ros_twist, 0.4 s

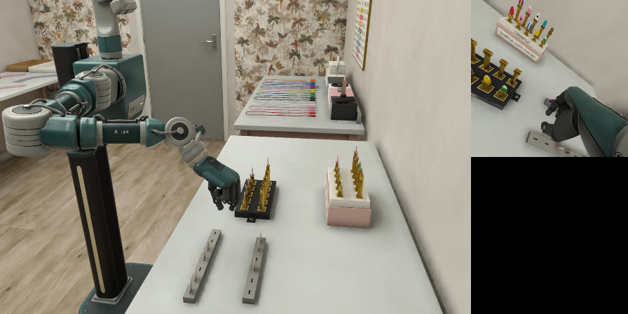R 503 -380 89, 4 0 -100, 99 -10 4, 5, tips 15 32 124, 16 61 125, 7 43 74, -10 40 66, -21 39 60. Base. Camera 685 -1215 579, -17 91 -39, 98 17 -2

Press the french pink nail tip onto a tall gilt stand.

twist: {linear: {x: -0.056, y: -0.188, z: -0.043}, angular: {x: -0.02, y: -0.02, z: 0.01}}
gripper: {position: 0.005}
thumb: {thumb_x: 0.000, thumb_y: 0.000, thumb_z: 0.000}
index: {index_x: 0.000, index_y: 0.000, index_z: 0.000}
middle: {middle_x: 0.000, middle_y: 0.000, middle_z: 0.000}
ring: {ring_x: 0.000, ring_y: 0.000, ring_z: 0.000}
little: {little_x: 0.000, little_y: 0.000, little_z: 0.000}
cmd_vel: {linear: {x: 0.000, y: 0.000}, angular: {z: 0.000}}
